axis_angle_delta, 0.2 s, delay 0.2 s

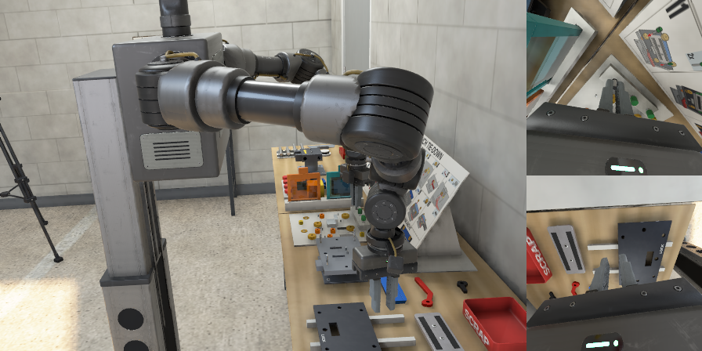R 438 -279 95, 0 0 -100, -98 -19 0, 19. L 510 367 44, 0 0 -100, 51 -86 0, 7. Base. Camera 232 -1069 637, -1 95 -32, 100 -1 -6

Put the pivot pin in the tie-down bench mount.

right position: 0.0 0.0 0.0
left position: -2.8 -6.7 2.4; rotation: 0.88 0.32 -0.34 0.1; gripper: 0.0
base: 0.0 0.0 0.0
